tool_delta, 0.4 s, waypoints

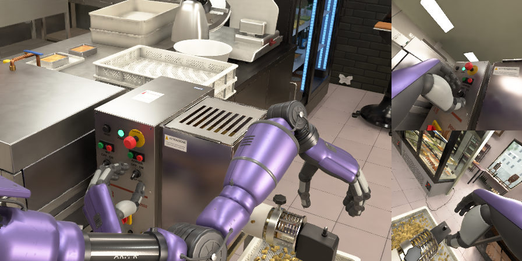R 437 810 1221, 5 100 4, 100 -5 -4, 100, tips 26 19 218, 37 145 220, 7 145 219, -22 146 213, -48 149 191. L -176 827 1337, 38 0 93, 72 63 -29, 51, tips 26 -43 218, 37 -121 220, 7 -121 219, -22 -121 213, -48 -126 191. Camera 1763, 2 43 90, 100 -4 0

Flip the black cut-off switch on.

R500500500500500500501t500499500i500500500m500500500r500500500l500499500 L504505459500500500548t500524500i500476500m500475500r501475500l501478500
